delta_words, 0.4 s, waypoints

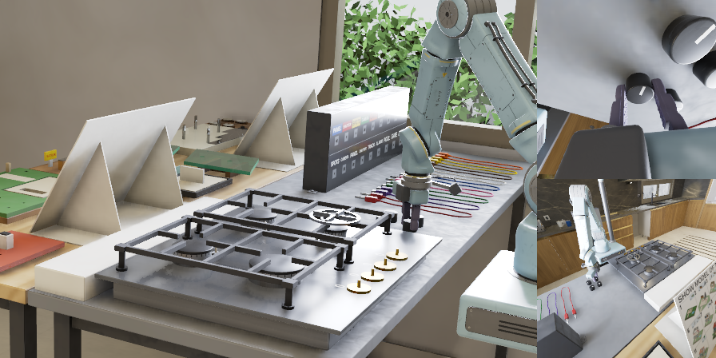R 361 563 1974, 1 100 0, -32 0 95, 32. Base. Camera 585, 1 23 97, 100 -5 0

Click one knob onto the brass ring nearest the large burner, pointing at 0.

R left 41 up 107 near 113 cw 5 close 32
